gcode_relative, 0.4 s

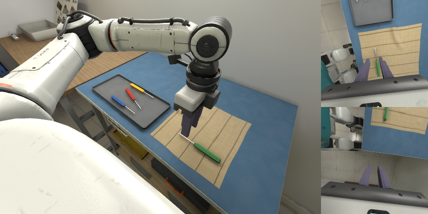R 347 -213 938, 0 1 -100, 100 -7 0, 24. L 387 123 888, 0 -1 -100, 100 -8 0, 35. Base. Camera 135 48 1234, 56 41 -72, 60 -80 0

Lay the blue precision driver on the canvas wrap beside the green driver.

T2 G91 G1 X-1.7 Y99.9 Z-0.3 A0.1 B0.0 C-0.2 S35.5
